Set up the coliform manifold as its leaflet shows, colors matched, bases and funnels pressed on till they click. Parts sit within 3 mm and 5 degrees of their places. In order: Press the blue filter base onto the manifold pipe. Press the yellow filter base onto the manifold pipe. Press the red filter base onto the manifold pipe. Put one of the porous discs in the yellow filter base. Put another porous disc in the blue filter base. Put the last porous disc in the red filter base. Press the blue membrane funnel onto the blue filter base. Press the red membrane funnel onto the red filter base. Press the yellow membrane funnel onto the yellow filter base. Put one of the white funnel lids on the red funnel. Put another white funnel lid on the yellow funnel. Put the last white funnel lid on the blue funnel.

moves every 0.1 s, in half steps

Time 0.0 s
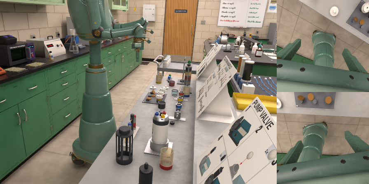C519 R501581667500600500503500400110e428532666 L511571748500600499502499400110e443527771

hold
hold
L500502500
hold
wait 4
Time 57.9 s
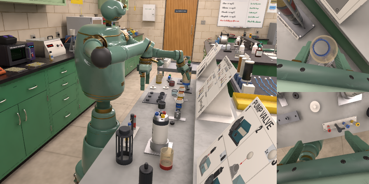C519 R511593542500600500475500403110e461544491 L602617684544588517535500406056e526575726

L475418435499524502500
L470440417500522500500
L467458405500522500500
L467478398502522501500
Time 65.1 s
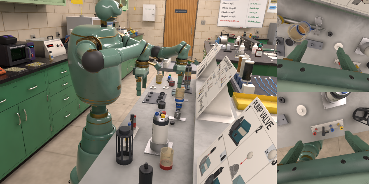C519 R506593520500600500475500403110e455544468 L564599569500600500475500403078e534561633

B500456499
B501453500
B501450500
B500448499
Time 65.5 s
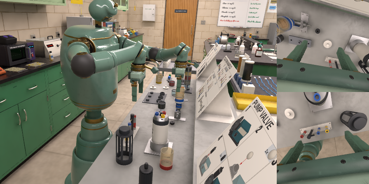C519 R501593500500600500475500403110e450544449 L559599549500600500475500403078e529561613

B500446499
B501445500
B501444500
B500444499
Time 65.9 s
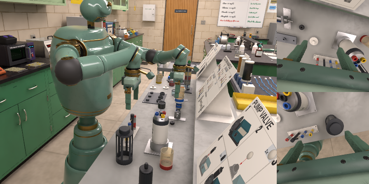C519 R494593476500600500474500403110e444544425 L553599525500600500475500403078e523561589

B500444499
B501444499
B501444500
B500445500
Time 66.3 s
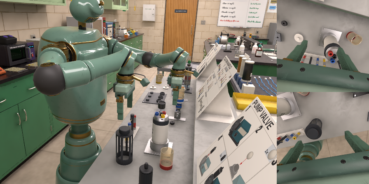C519 R488593452500600500474500403110e437544401 L547599501500600500475500403078e517561566

B500445499
B501447499
B501449499
B500453500
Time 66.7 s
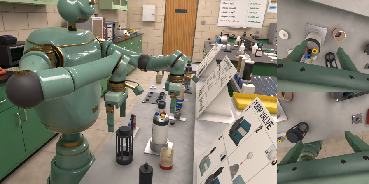C519 R482593429500600500474500403110e431544379 L541599478500600500474500403078e512561543

B500455500
B500458499
B500461499
B501465500
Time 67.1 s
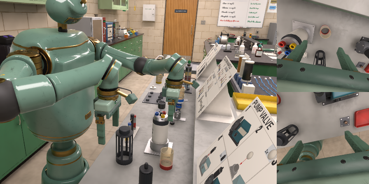C519 R477593411500600500474500403110e426544360 L536599460500600500474500403078e507561524

B501468500
B500472500
B500476500
B500480499
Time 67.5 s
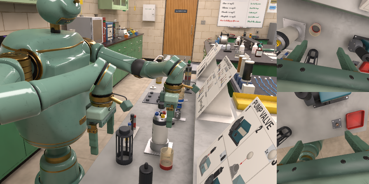C519 R474593399500600500474500403110e423544348 L533599447500600500474500403078e504561512

B500485500
B500490500
B500494500
hold
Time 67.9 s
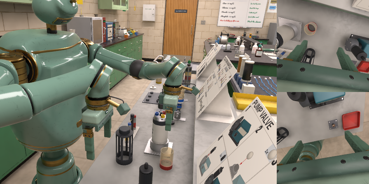C519 R473593394500600500474500403110e422544343 L532599443500600500474500403078e502561507

hold
hold
L502522514
L505548531
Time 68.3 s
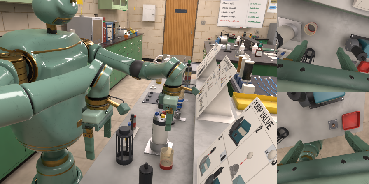C519 R473593394500600500474500403110e422544343 L532601444500600500474500403078e502562508

L507568545
L510584551
L510592549500498500500
L507592539
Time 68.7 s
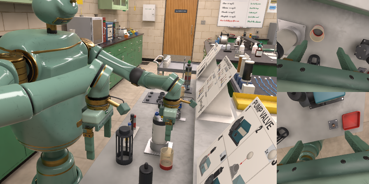C519 R473593394500600500474500403110e422544343 L534618454500600500475500403078e501574518

L503582524
L501566513
L499534504500500500500
L499510502
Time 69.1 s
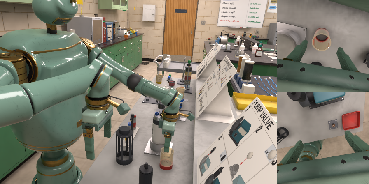C519 R473593394500600500474500403110e422544343 L535633457500600500475500403078e498581520

hold
hold
L499522504
L499548509
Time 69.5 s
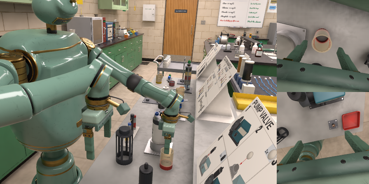C519 R473593394500600500474500403110e422544343 L535636458500600500475500403078e498582520

L498558506
L500550503
L499532502
hold
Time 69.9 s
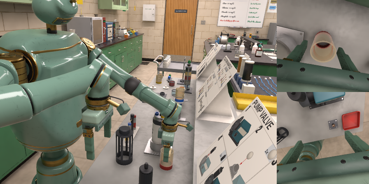C519 R473593394500600500474500403110e422544343 L535645459500600500475500403078e495586519

hold
L500498500500500500460
L500498500500500500460
L498498499500500500460
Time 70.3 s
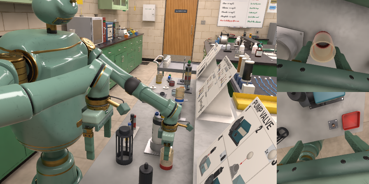C519 R473593394500600500474500403110e422544343 L535645458500600500475500403056e495586519

L497500500500500500490
L499494502500500500490
L500472500500500500490
L500446500
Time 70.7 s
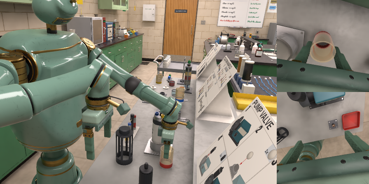C519 R473593394500600500474500403110e422544343 L535641458500600500475500403056e496585520

L500422500
L500404500
L502396501
L501396506
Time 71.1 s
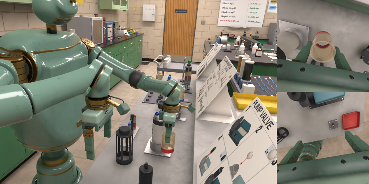C519 R473593394500600500474500403110e422544343 L535621459500600500475500403056e501577522

L502396514
L507398525
L513406544e522446535
L517418562
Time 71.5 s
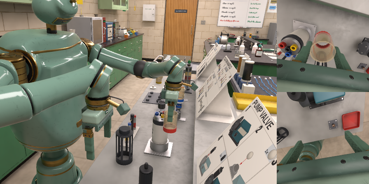C519 R473593394500600500474500403110e422544343 L537600466500600500475500403056e506565528

L521434577
L526450587
L527466596
L530476600
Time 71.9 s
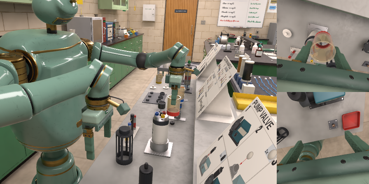C519 R473593394500600500474500403110e422544343 L543591485500600500475500403056e508558543

L528482601
L528484599
L523488581
L517490562
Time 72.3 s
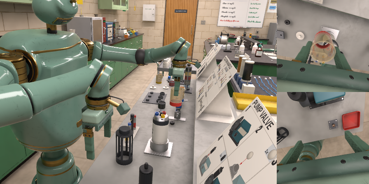C519 R473593394500600500474500403110e422544343 L549588504500600500475500403056e506555557

L508494533
L502496511
L499498502500500500500
hold
hold
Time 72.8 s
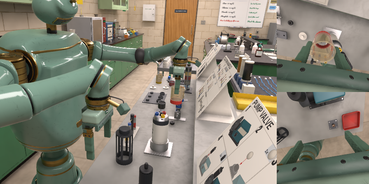C519 R473593394500600500474500403110e422544343 L549587507500600500475500403056e505554560

B500503500
B500507500
B500513500
L500500503 B500519500
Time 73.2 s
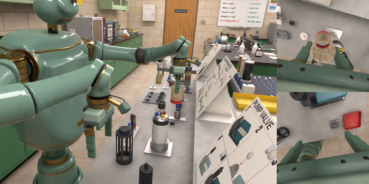C519 R474593397500600500474501403110e423544346 L550587509500600500475500403056e506554563

B500524500
B500528500
B500533500
B500539500
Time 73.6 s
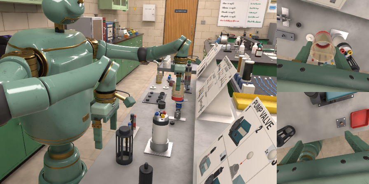C519 R477593409500600500474500403110e426544358 L553587521500600500475500403056e509555575

B500543501
B500547501
B500550500
B500553500
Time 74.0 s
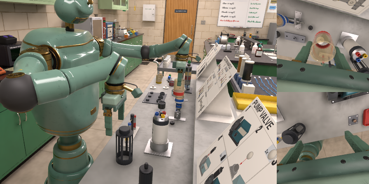C519 R482593428500600500474500403110e431544378 L559587541500600500475500403056e514555594

B500556500
B500559500
B500560501
B501560501
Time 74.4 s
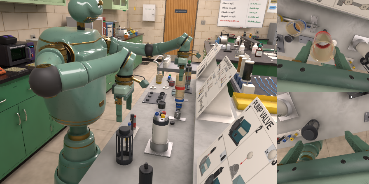C519 R489593453500600500474500403110e438544402 L565587566500600500475500403056e520555619

B501562500
B500563500
B500562501
B500562501
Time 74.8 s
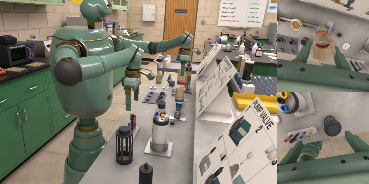C519 R496593480500600500474500403110e445544429 L572587593500600500476500403056e528555646

B500560500
B500558500
B500556500
B500554500
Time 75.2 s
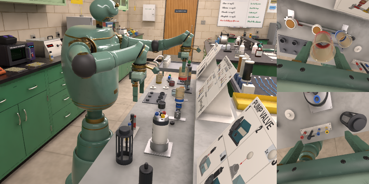C519 R503593505500600500474500403110e452544454 L579587618500600500476500403056e534555670

B500551500
B500547501
B500543501
B500539500
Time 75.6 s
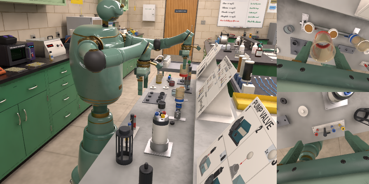C519 R509593525500600500474500403110e458544474 L584587638500600500476500403056e539555691

B500535500
B500530500
B500525500
B500520500
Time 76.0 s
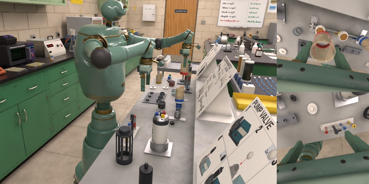C519 R512593538500600500474500403110e461544487 L588587652500600500476500403056e543555704

B500515500
B500509500
hold
hold
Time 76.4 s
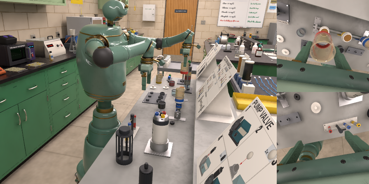C519 R513593543500600500474500403110e462544492 L589587656500600500476500403056e544555708

hold
hold
hold
hold
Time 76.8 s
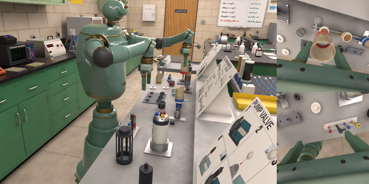C519 R513593543500600500474500403110e462544492 L589587656500600500476500403056e544555708

hold
L497526498
L495556497
L493580495
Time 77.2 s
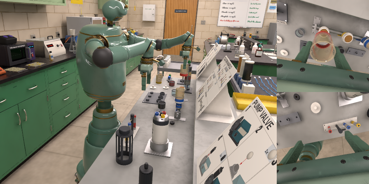C519 R513593542500600500474500403110e462544491 L589593655500600500476500403056e543559708

L492590494
L492582494e483562493
L495566497
L497544498
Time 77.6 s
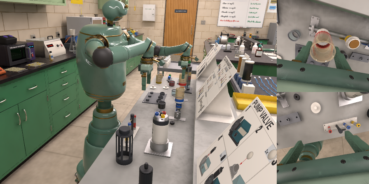C519 R513593542500600500474500403110e462544491 L587611654499600500476500403056e540571707

L498524499
L498518499
L499516502
L499510502
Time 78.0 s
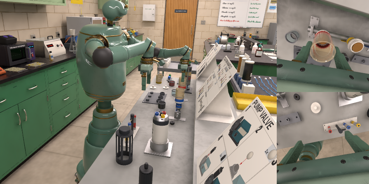C519 R513593542500600500474500403110e462544491 L587616654500600500476500403056e539574707

hold
hold
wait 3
L497498500
hold
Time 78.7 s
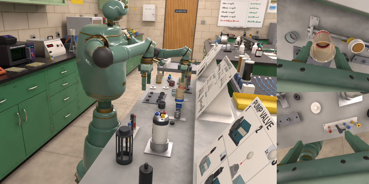C519 R513593542500600500474500403110e462544491 L587617654500600500476500403056e539574707

hold
L497506500
L497516500
L498520499
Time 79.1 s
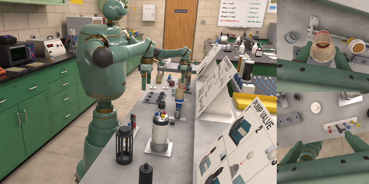C519 R513593542500600500474500403110e462544491 L587617654500600500476500403056e538575707

L498524499
L498510499
L497494500
L497490500
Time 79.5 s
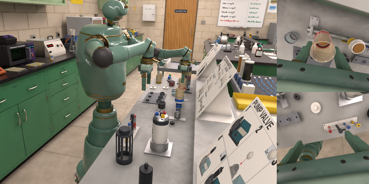C519 R513593542500600500474500403110e462544491 L587618654500600500476500403056e539574707

hold
hold
hold
L497490500500500500519
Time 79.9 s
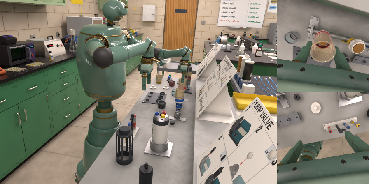C519 R513593542500600500474500403110e462544491 L587618654500600500476500403056e539574707

hold
L497496500
hold
L500496500
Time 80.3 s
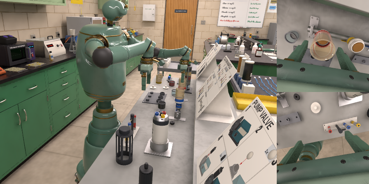C519 R513593542500600500474500403110e462544491 L587616654500600500476500403075e539574707

L500470500
L498444503
L491436526500506500500
L484444553500512500500
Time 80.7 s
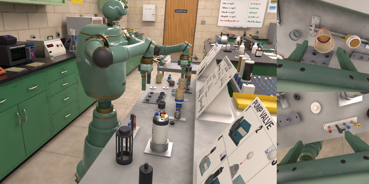C519 R513593542500600500474500403110e462544491 L586607656500600500474500403075e540568710

L479474581499512502500e475488566
L475504597499512502500e458510576
L472522605502512501500e447514578
L470524607502512501500e443506577
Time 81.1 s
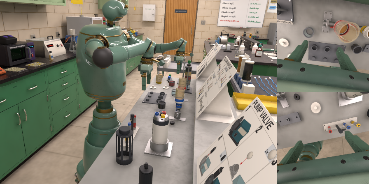C519 R513593542500600500474500403110e462544491 L581606676500600500465500406075e532568726

L472522605502512501500e439502572
L472522605502512501500
L473520603500512500500
L472522605500512500500
